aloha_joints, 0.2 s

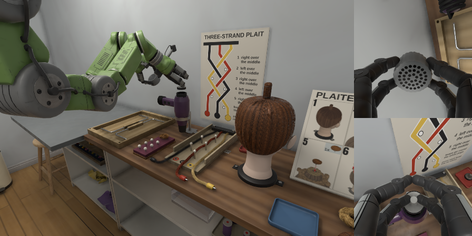R joints -28 9 54 58 -2 -97 155, 686 -27 270, 74 -20 -64, -25 -97 0, 0, tips 18 -7 146, 18 6 145, -18 13 147, -18 -11 147. L joints 0 25 12 99 142 114 129, 692 195 257, 67 -1 -74, -72 22 -65, 38, tips 19 27 145, 18 -28 146, -18 -28 146, -18 27 146. Torso joints 691. Base. Camera 47 -636 419, 65 67 -35, 71 -71 -4
[-0.004, 0.438, 0.209, 1.720, 2.486, 1.997, 2.259, 0.30, 0.019, 0.027, 0.145, 0.018, -0.028, 0.146, -0.018, -0.028, 0.146, -0.018, 0.027, 0.146, -0.482, 0.151, 0.944, 1.020, -0.033, -1.700, 2.708, 0.00, 0.018, -0.007, 0.146, 0.018, 0.006, 0.145, -0.018, 0.013, 0.147, -0.018, -0.011, 0.147, 0.691, 0.000, 0.000, 0.000]

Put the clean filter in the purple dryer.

[-0.004, 0.438, 0.209, 1.720, 2.486, 1.997, 2.259, 0.18, 0.017, 0.000, 0.134, 0.022, 0.011, 0.128, -0.014, 0.011, 0.128, -0.014, -0.011, 0.128, -0.483, 0.147, 0.935, 1.019, -0.042, -1.683, 2.710, 0.00, 0.018, -0.005, 0.145, 0.018, 0.004, 0.144, -0.018, 0.006, 0.145, -0.018, -0.003, 0.144, 0.691, 0.000, 0.000, 0.000]
